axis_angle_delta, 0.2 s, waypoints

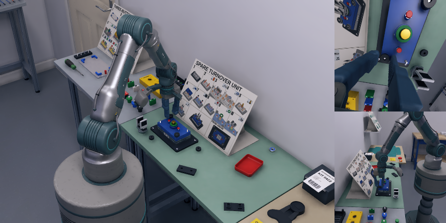R 536 131 937, 0 -1 -100, -96 29 0, 29. Base. Camera -745 -1081 2218, 59 56 -58, 68 -74 -2

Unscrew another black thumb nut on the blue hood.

position: 0.4 0.6 -0.4; rotation: 0.01 -0.01 -1.00 30.1
base: 0.0 0.0 0.0
